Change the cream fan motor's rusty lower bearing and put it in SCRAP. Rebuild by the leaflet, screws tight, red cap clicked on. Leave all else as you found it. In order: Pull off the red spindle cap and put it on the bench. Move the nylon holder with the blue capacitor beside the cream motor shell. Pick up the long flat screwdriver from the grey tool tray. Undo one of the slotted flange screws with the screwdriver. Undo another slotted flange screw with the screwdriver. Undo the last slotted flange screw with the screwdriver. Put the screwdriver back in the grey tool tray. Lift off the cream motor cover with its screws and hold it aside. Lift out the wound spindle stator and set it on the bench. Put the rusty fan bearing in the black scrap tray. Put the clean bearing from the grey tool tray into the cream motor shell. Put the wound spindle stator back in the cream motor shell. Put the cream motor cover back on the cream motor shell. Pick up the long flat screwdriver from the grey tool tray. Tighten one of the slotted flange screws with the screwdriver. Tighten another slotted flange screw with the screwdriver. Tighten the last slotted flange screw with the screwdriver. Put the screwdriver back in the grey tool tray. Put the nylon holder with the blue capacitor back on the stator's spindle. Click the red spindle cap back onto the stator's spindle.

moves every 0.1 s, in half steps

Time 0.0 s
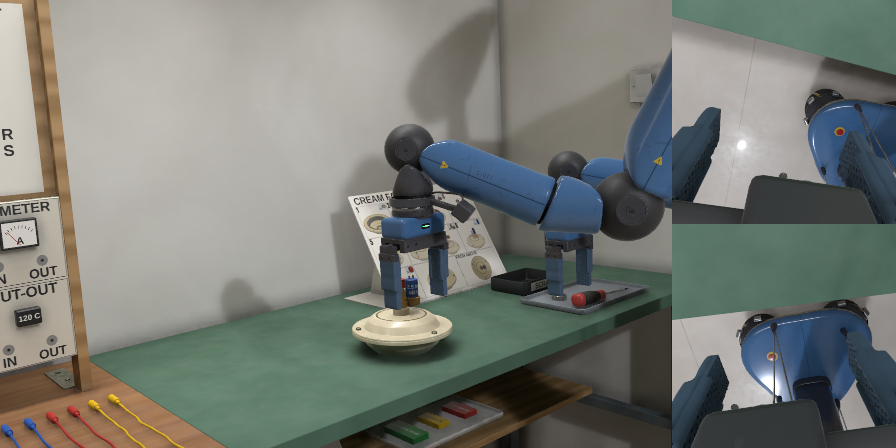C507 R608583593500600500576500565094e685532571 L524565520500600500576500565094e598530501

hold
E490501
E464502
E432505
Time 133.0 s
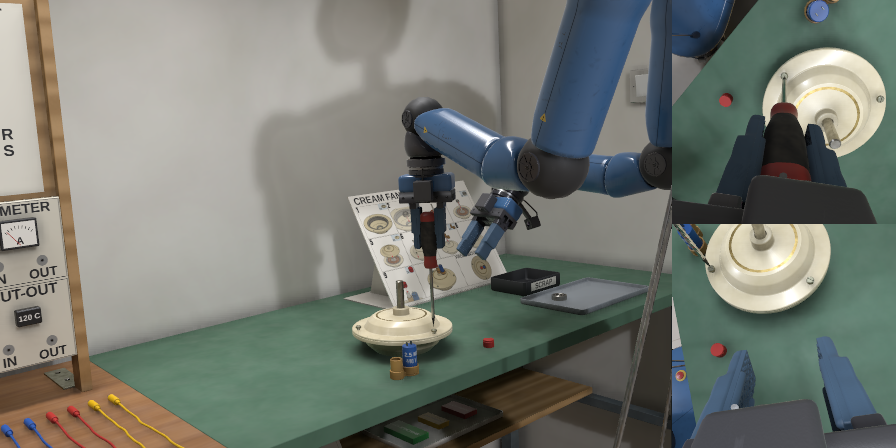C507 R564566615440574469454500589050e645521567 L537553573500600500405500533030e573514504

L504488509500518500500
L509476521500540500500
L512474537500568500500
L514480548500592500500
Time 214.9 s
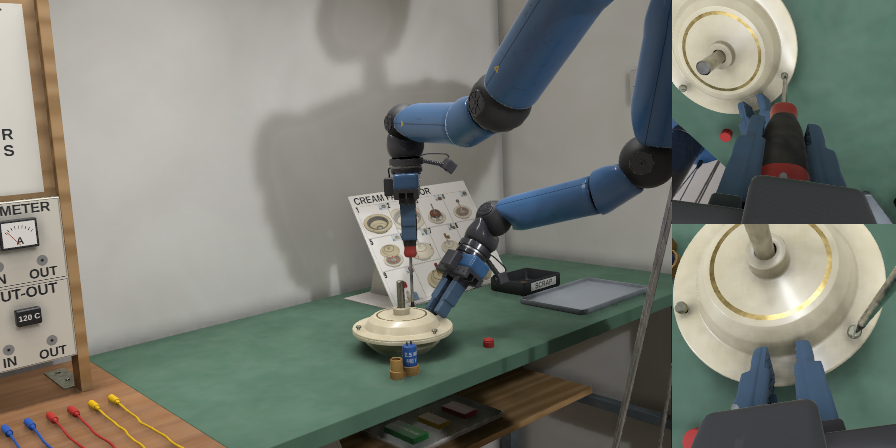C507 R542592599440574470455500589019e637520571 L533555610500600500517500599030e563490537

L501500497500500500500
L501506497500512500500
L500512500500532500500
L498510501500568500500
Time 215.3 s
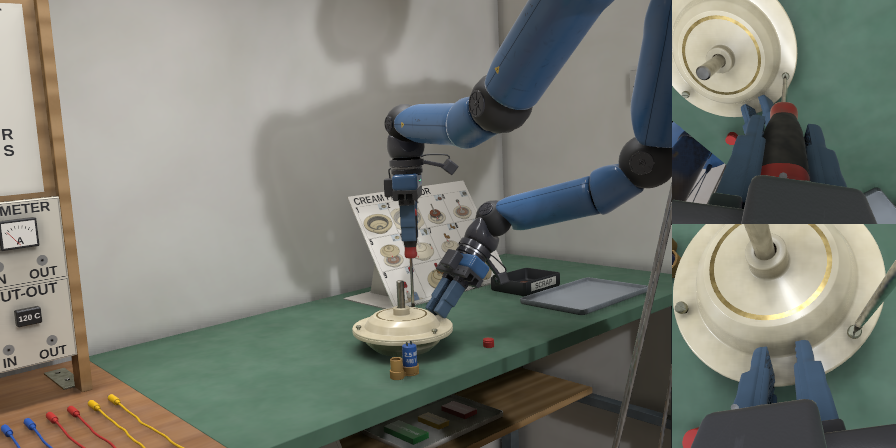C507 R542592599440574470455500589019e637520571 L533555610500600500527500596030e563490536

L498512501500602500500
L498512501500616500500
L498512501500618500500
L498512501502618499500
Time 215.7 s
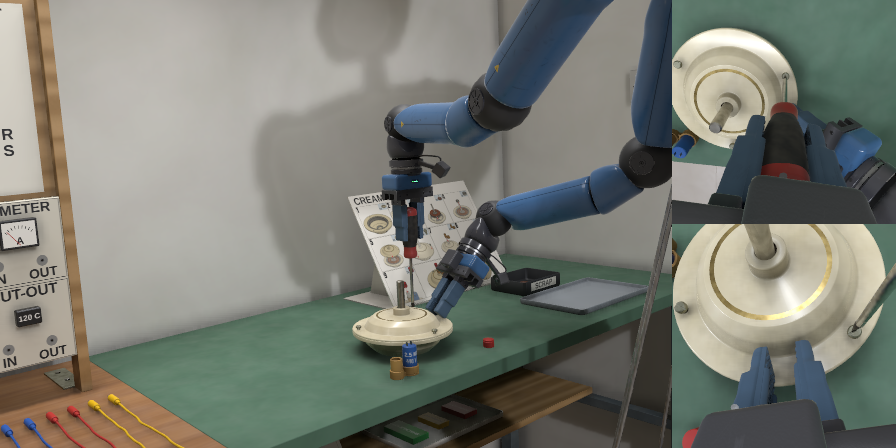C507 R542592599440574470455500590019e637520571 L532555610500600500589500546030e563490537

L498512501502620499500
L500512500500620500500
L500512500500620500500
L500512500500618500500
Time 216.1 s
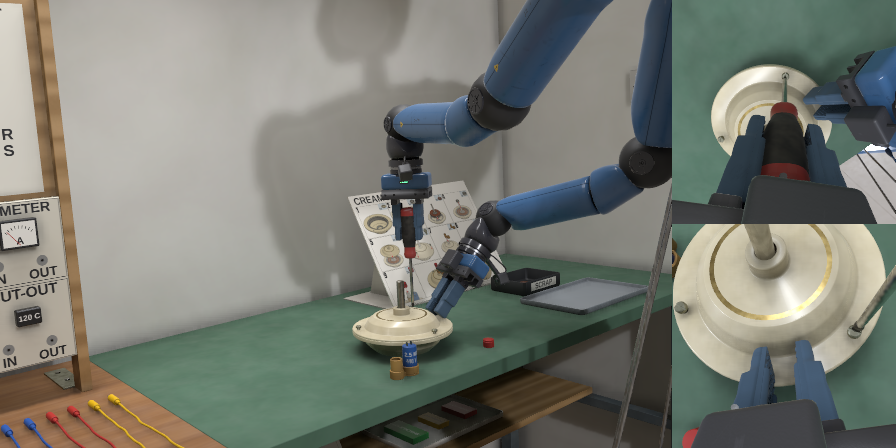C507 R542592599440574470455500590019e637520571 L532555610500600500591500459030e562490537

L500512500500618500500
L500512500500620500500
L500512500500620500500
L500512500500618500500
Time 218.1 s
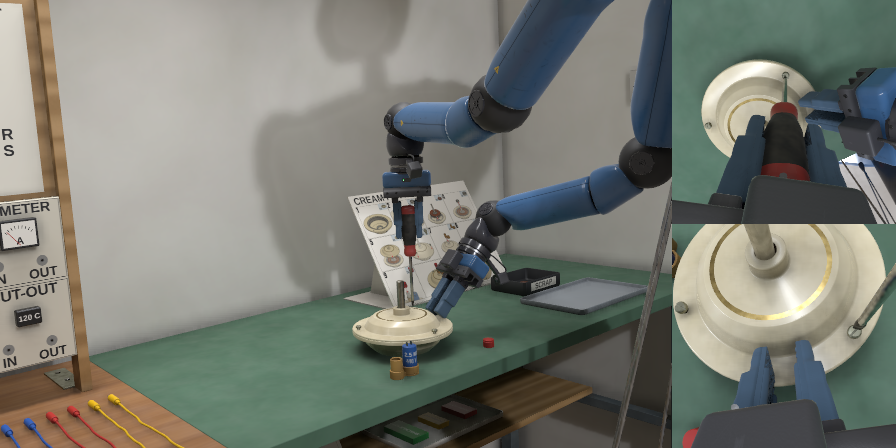C507 R542592599440574470455500589019e637520571 L532554610500600500599500489030e563490536

L500502500500382500500
L500502500500384500500
L500502500502392499500
L500500500502432499500
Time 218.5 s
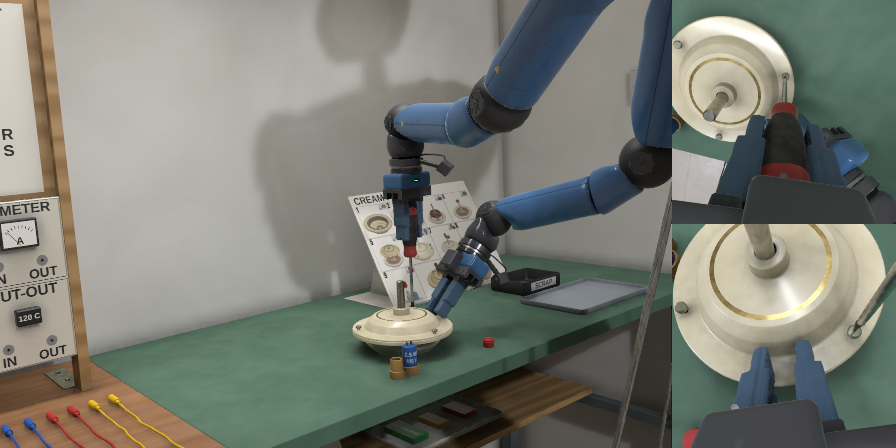C507 R542592599440574470455500589019e637520571 L532555610500600500565500576030e563491536

L500500500
hold
hold
L500508500500514500500
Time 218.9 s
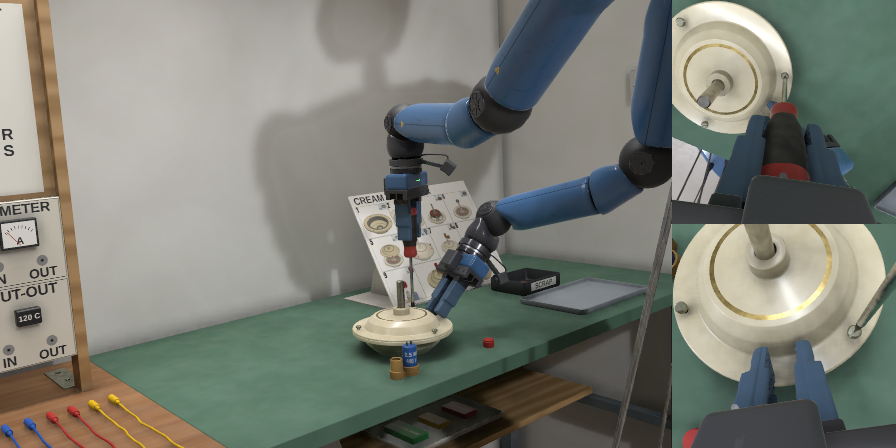C507 R542592599440574470455500589019e637520571 L532555610500600501557500582030e563491536

L500514500500534500500
L498510501500568500500
L498512501500602500500
L498512501500616500500
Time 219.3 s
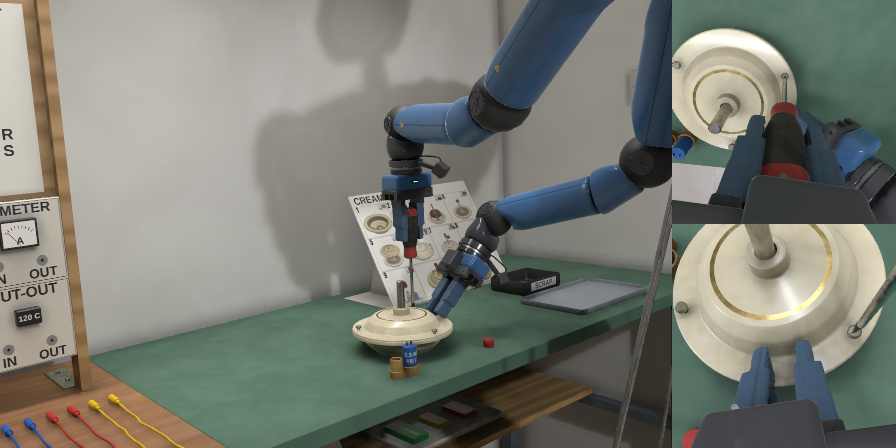C507 R542592599440574470455500590019e637520571 L532555610500600500589500546030e563490537

L500512500500618500500
L500512500500618500500
L500512500500620500500
L500512500501620502500
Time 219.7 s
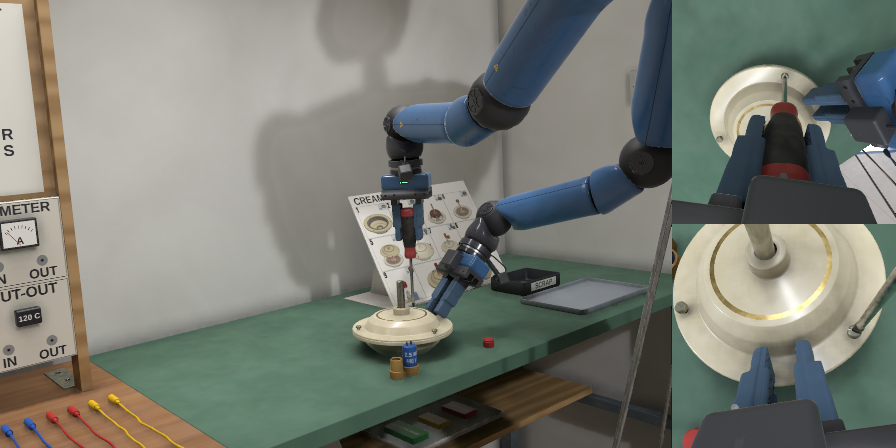C507 R542592599440574470455500590019e637520571 L532555610500600500591500459030e562489537

L500512500501620502500
L500512500500620500500
L500510500500618500500
L500508500500618500500
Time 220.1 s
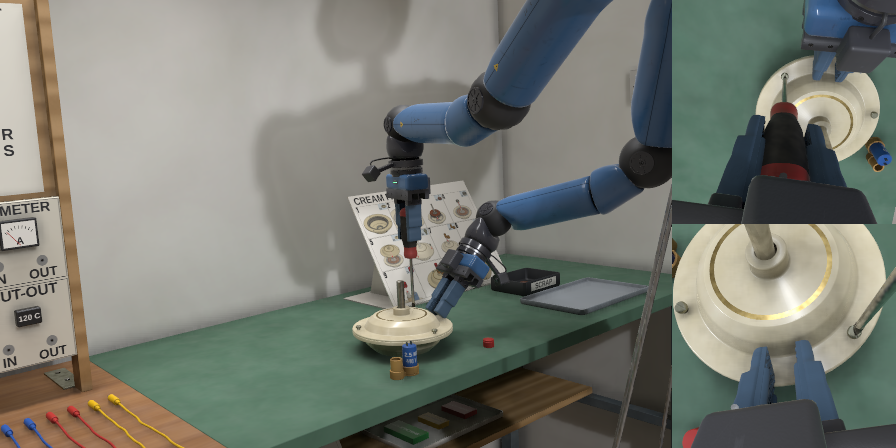C507 R542592599440574470455500590019e637520571 L533555610500600500536500407030e562489537

L500504500500608500500
L500496500500552500500
L500490500501488502500
L498490501500434500500
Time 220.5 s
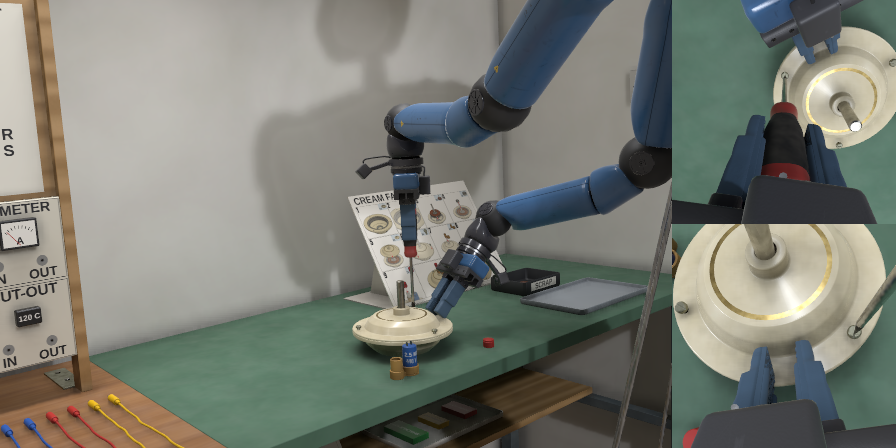C507 R542592599440574470455500589019e637520571 L533555610500600500483500402030e563490536

L500496500500398500500
L498498501500386500500
L500502500500384500500
L498500501500382500500
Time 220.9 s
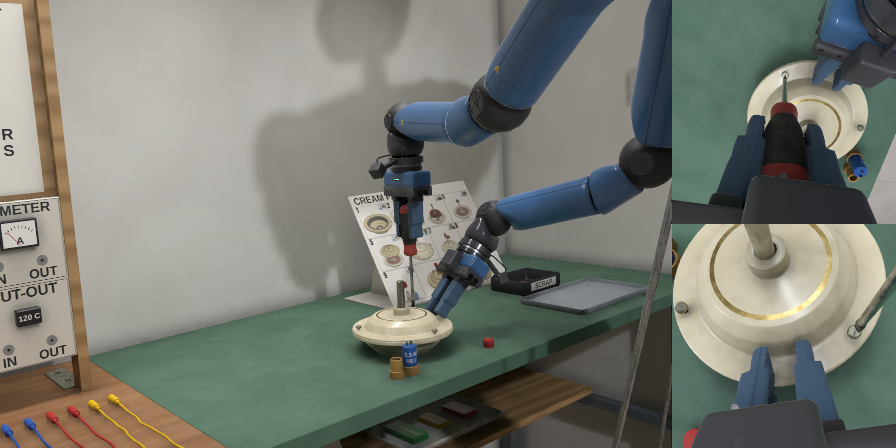C507 R542592599440574470455500589019e637520571 L533554610500600500564500423030e563490536

L500500500500382500500
L500500500502384499500
L499502498502384499500
L497502499500384500500
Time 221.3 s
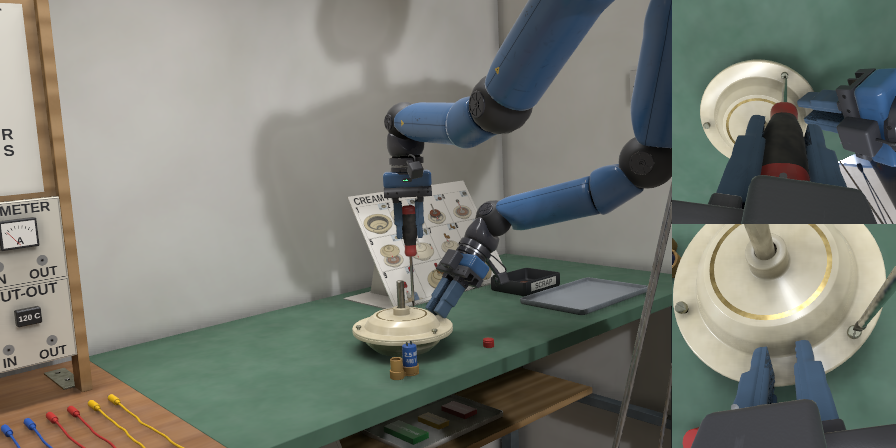C507 R542592599440574470455500589019e637520571 L533554610500600501600500501030e563491536

L498502501499384498500
L501502502500382500500
L500502500500382500500
L500502500500384500500
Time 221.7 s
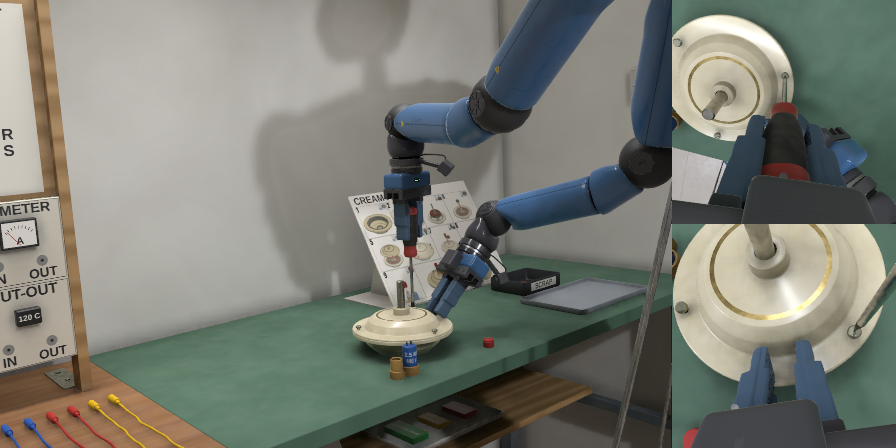C507 R542592599440574470455500589019e637520571 L533555610500600500562500578030e563491536

L500500500500392500500
L501500502500432500500
L500500500500476500500
hold
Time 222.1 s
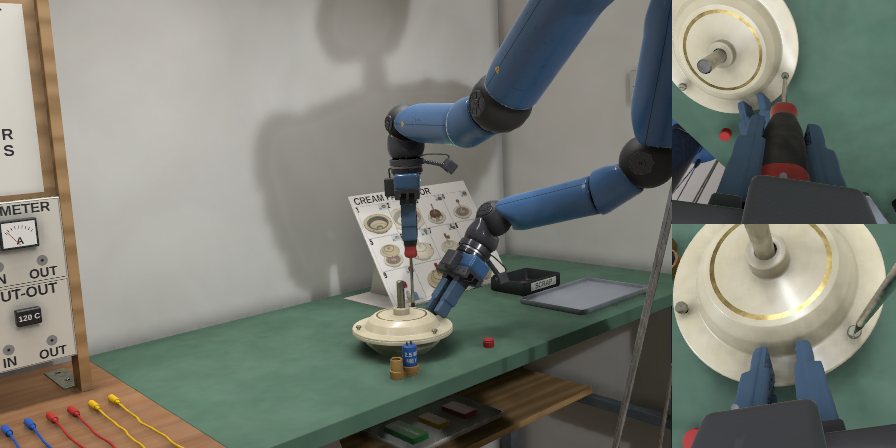C507 R542592599440574470455500589019e637520571 L533555610500600500515500599030e563491536

hold
L498508501500514500500
L498514501500534500500
L498512501500570500500
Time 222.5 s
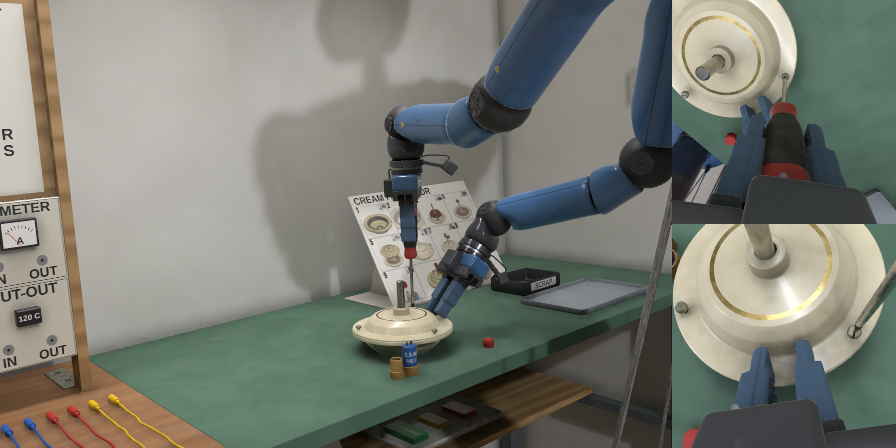C507 R542592599440574470455500589019e637520571 L533555610500600500522500597030e563490537

L500512500500602500500
L500512500500616500500
L498510501500618500500
L498508501500618500500
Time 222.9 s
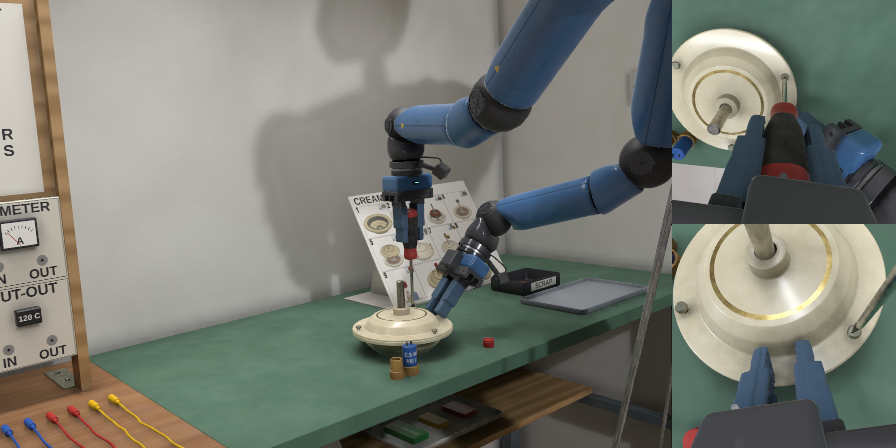C507 R542592599440574470455500589019e637520571 L532556610500600500589500546030e563490537

L500508500500618500500
L500508500500620500500
L500508500500620500500
L500508500500618500500
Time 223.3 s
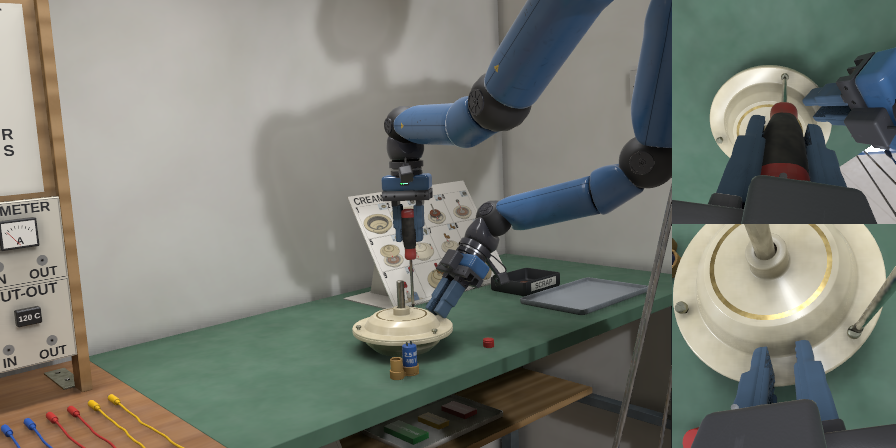C507 R542592599440574470455500589019e637520571 L533556610500600500591500459030e563490537

L500508500500618500500
L500508500500618500500
L500508500500620500500
L500508500500620500500
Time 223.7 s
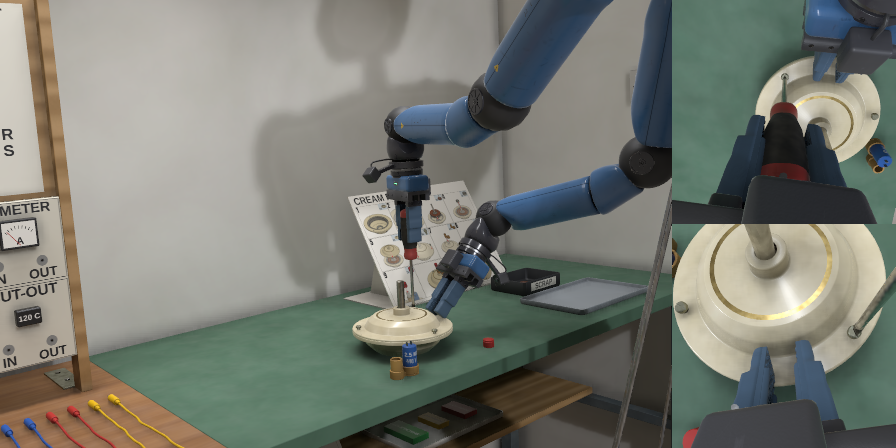C507 R542592599440574470455500589019e637520571 L533556610500600500525500403030e563490537

L500508500500618500500
L500504500500618500500
L500500500500608500500
L498494501500552500500
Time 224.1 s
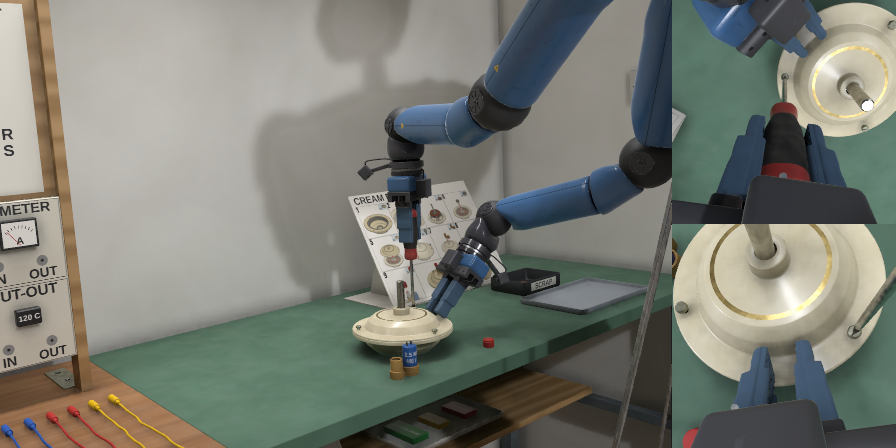C507 R542592599440574470455500589019e637520571 L533556610500600500443500418030e563490537

L498486501500486500500
L498488501500432500500
L500496500500398500500
L500500500500386500500
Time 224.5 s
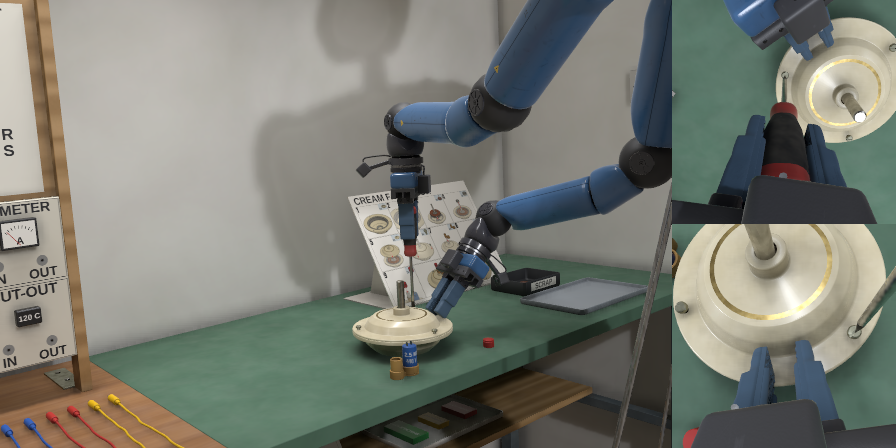C507 R542592599440574470455500589019e637520571 L533554610500600500470500405030e563490537

L498500501500384500500
L498500501500382500500
L500500500500382500500
L500502500500384500500
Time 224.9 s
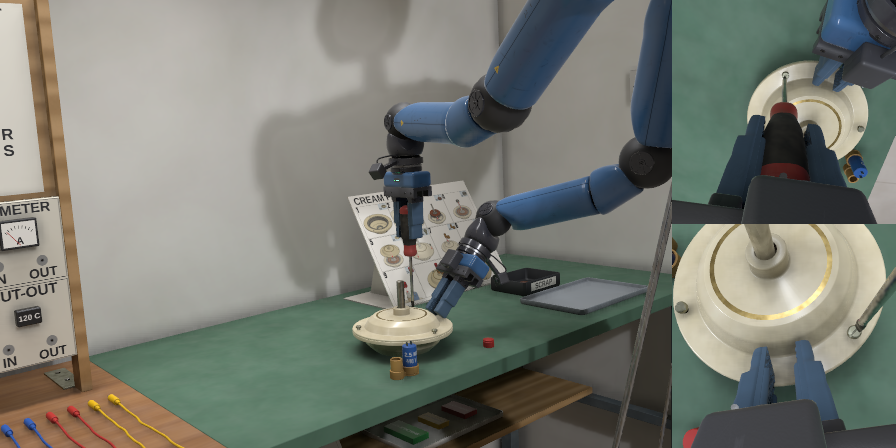C507 R542592599440574470455500589019e637520571 L533554610500600500564500423030e563490536

L500502500500384500500
L498500501500384500500
L498500501500382500500
L500502500502382499500
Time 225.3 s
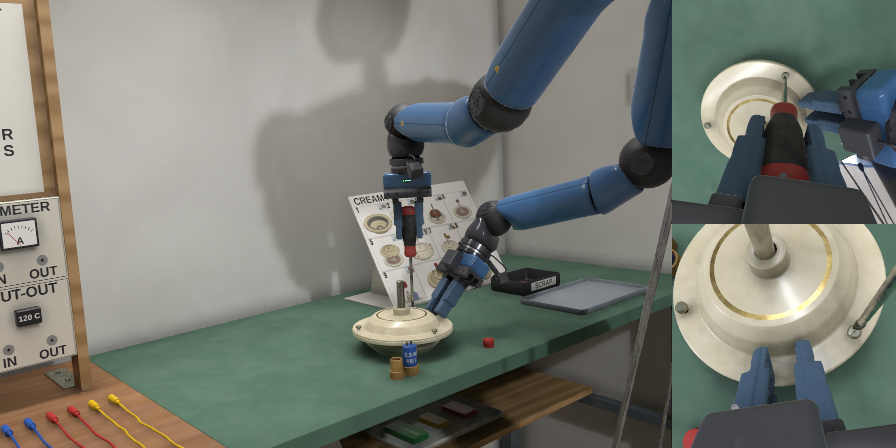C507 R542592599440574470455500589019e637520571 L532555610499600500600501501030e563490536

L500502500502384499500
L500502500499384498500
L498502501499392498500
L500502500500432500500
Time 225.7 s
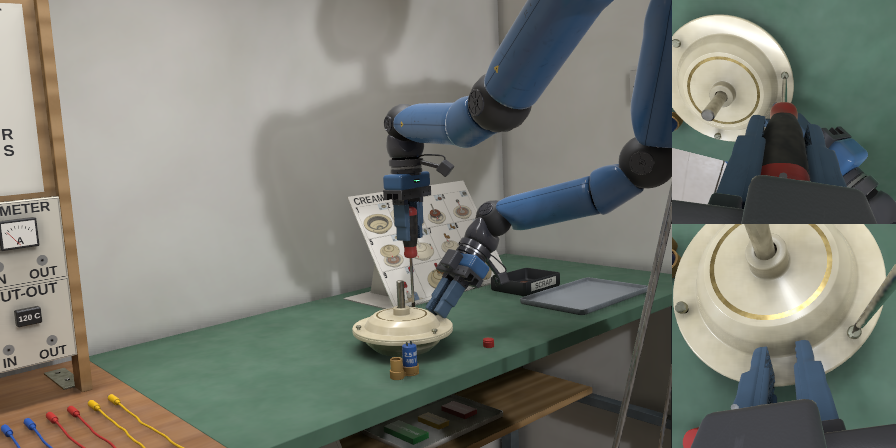C507 R542592599440574470455500589019e637520571 L533555610500600500564500577030e563490537

L500500500500476500500
hold
hold
L498506501500514500500
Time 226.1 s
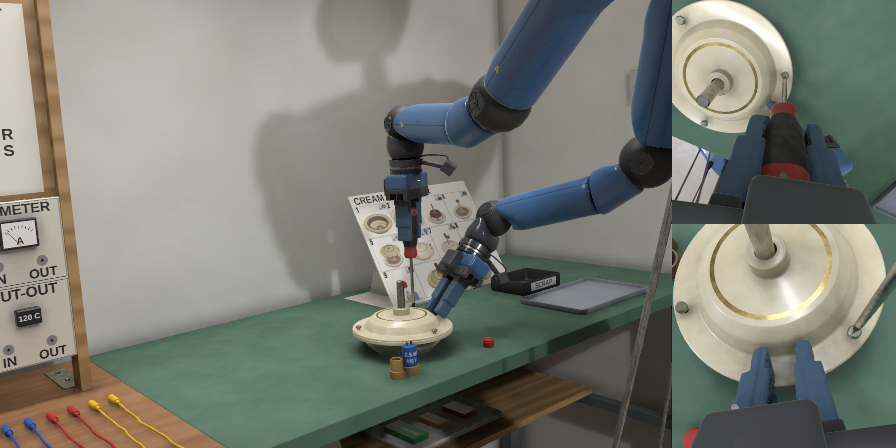C507 R542592599440574470455500589019e637520571 L533555610500600500556500583030e563490536

L498512501500534500500
L498510501500568500500
L500506500501602502500
L500506500501616502500
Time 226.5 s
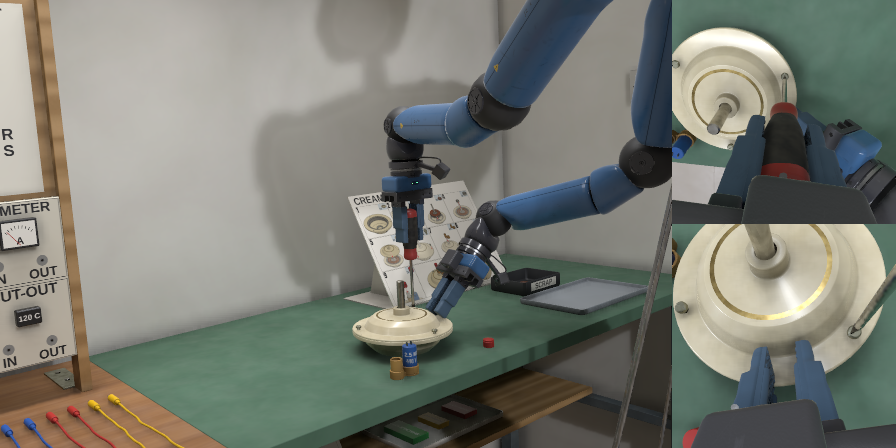C507 R542592599440574470455500589019e637520571 L532556610500600500583500556030e563490537

L498506501500618500500
L498506501500620500500
L500506500500620500500
L501506502500618500500
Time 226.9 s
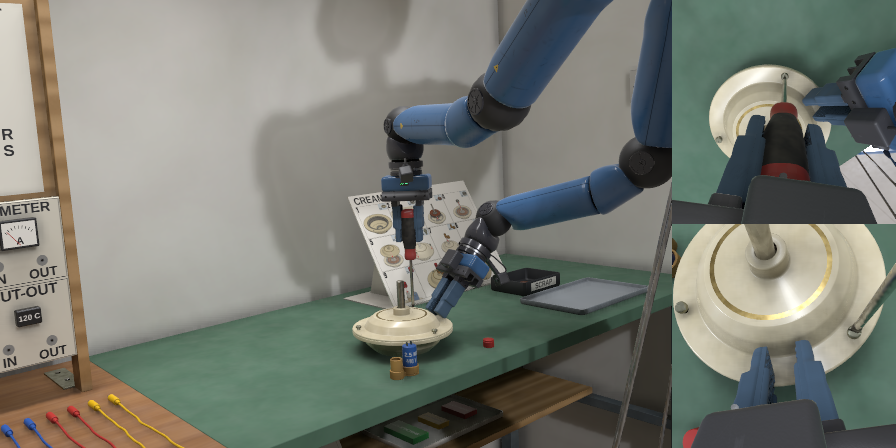C507 R542592599440574470455500589019e637520571 L532556610500600500596500471030e563490537

L501506502500618500500
L500506500500620500500
L500506500502620499500
L500504500502620499500
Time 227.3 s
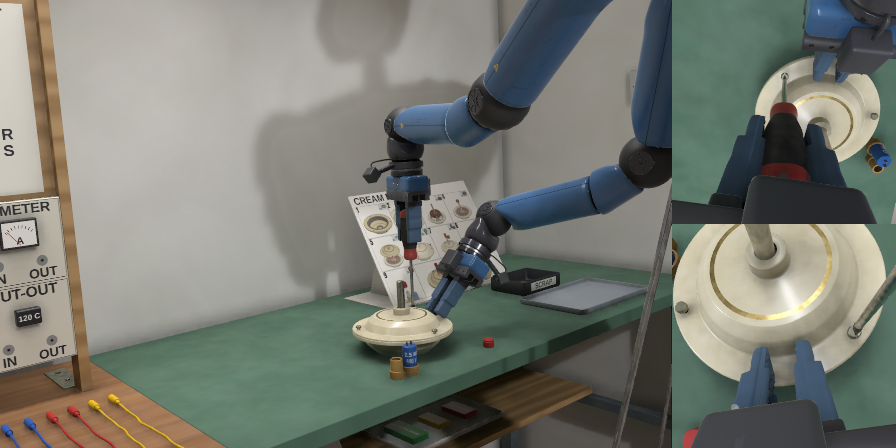C507 R542592599440574470455500589019e637520571 L532556610500600500537500407030e563489537

L500500500500608500500
L500492500500552500500
L500486500500486500500
L500488500500432500500
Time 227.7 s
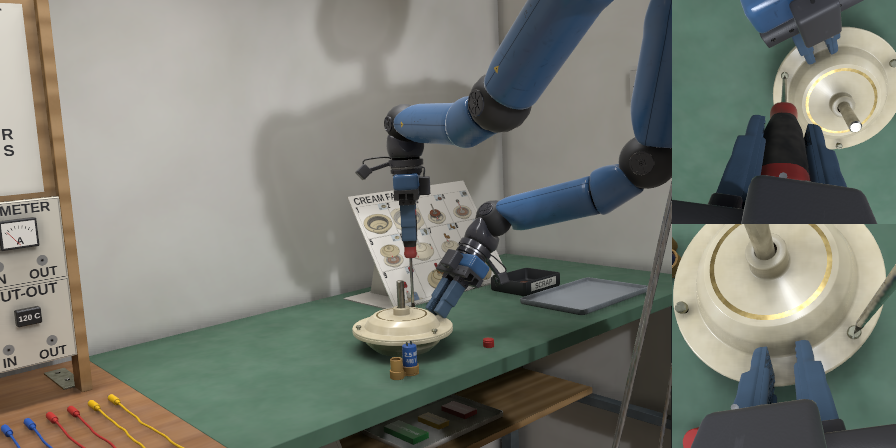C507 R542592599440574470455500589019e637520571 L533555610500600500483500401030e563490536

L500496500500398500500
L498500501500386500500
L498500501500384500500
L498500501500384500500
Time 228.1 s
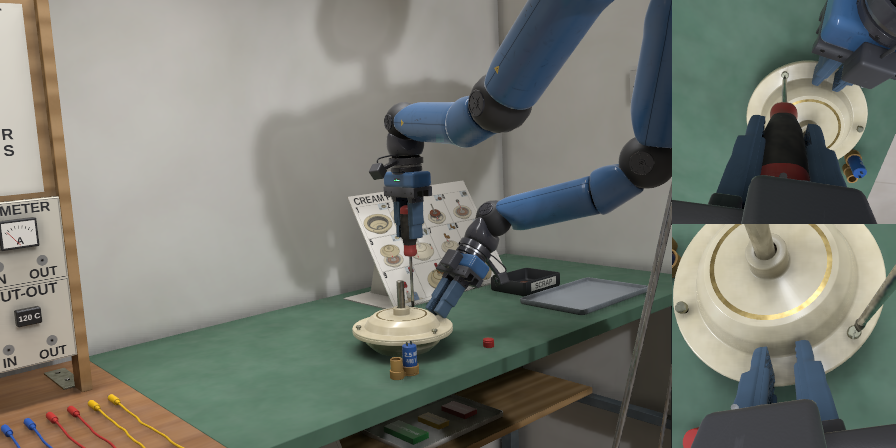C507 R542592599440574470455500589019e637520571 L532554610500600500564500423030e563490536

L500500500500382500500
L500500500500382500500
L500502500500384500500
L498502501500384500500
